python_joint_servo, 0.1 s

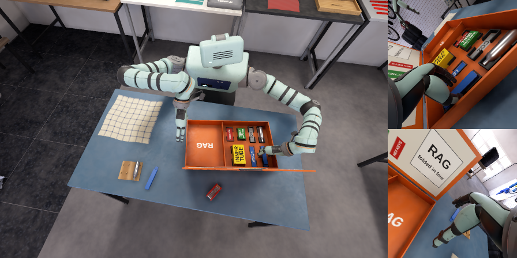R joints 130 64 -67 109 -135 116 -146, 557 -100 190, 0 0 -100, 100 0 0, 81, tips 13 -10 103, 18 89 104, 3 90 105. L joints 63 83 -21 96 150 -103 -21, 539 309 28, -1 0 -100, -11 99 0, 28, tips 12 -19 104, 18 -60 105, 3 -60 105. Torso joints 72. Base. Camera 929 -2 879, -49 -7 -87, -16 99 2
right.servo_j([2.275, 1.119, -1.163, 1.894, -2.355, 2.028, -2.541])
right.gripper.move(0.081)
right.move_thumb(0.013, -0.010, 0.103)
right.move_index(0.018, 0.089, 0.104)
right.move_middle(0.003, 0.090, 0.105)
left.servo_j([1.092, 1.443, -0.371, 1.680, 2.625, -1.791, -0.367])
left.gripper.move(0.028)
left.move_thumb(0.012, -0.019, 0.104)
left.move_index(0.018, -0.060, 0.105)
left.move_middle(0.003, -0.060, 0.105)
torso.move(0.072)
base.move(0.000, 0.000, 0.000)

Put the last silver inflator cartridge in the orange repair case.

left.servo_j([1.150, 1.460, -0.385, 1.667, 2.673, -1.832, -0.329])
left.gripper.move(0.030)
left.move_thumb(0.012, -0.018, 0.105)
